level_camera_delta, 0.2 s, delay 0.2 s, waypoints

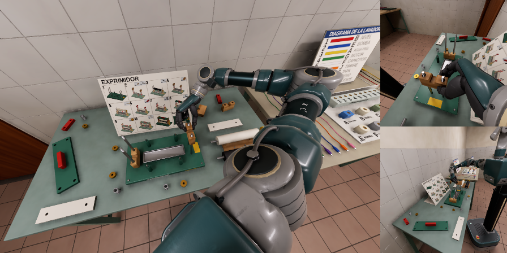R -9 437 317, 11 81 -57, -98 0 -20, 19, tips 15 28 124, 25 61 125, 6 62 125, -11 43 56, -22 42 51. Base. Head -44 53. Camera 603, 0 80 59, 100 0 0

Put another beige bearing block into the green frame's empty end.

R500566501501499499485t503522493i497486495m499493498r501499500l500500500 B501501500 E503501
